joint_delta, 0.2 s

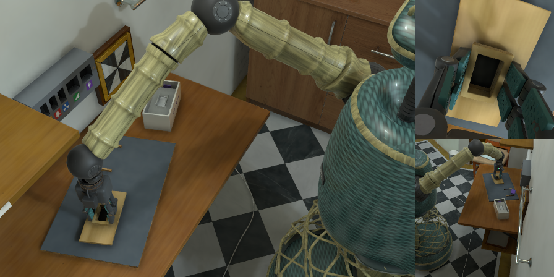R joints 125 -2 37 81 -35 -55 140, 810 106 47, 0 0 -100, -100 6 0, 45. Torso joints 505. Camera 468 756 1142, 4 -65 -76, -100 -6 0

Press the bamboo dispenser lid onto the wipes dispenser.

R517510500514505495495490
